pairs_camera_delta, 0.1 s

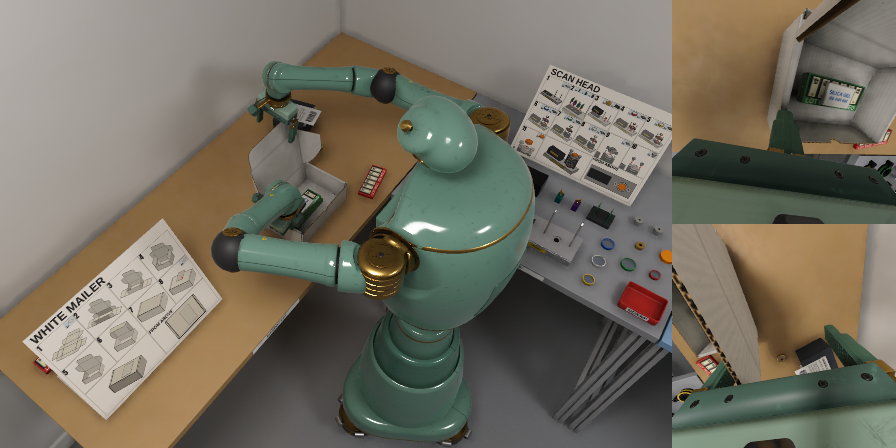R -179 -284 1707, -14 51 85, -81 -55 20, 108. L -131 4 1671, 2 34 94, 55 -79 27, 0. Base. Camera 2301, 0 -59 -81

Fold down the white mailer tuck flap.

R: position x=+3 y=+6 z=+6 | L: position x=+0 y=+2 z=+3 rotation rx=-0.1 ry=-0.1 rz=+0.1 | base forward=+0 left=+0 turn_left=+0.0
